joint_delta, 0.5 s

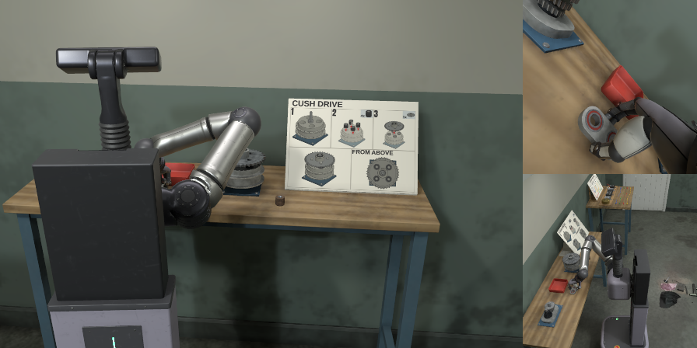R joints 130 35 67 135 -101 -82 113, 392 -32 832, 0 0 -100, 97 -25 0, 37, tips 13 13 105, 20 62 105, 5 62 105, -8 34 53. Torso joints 576. Base. Camera -1062 -283 1515, 92 -4 -39, -4 -100 1

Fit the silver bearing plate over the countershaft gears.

R531476559429582473436485t502523495i499488498m499489497r500500497 B500500500
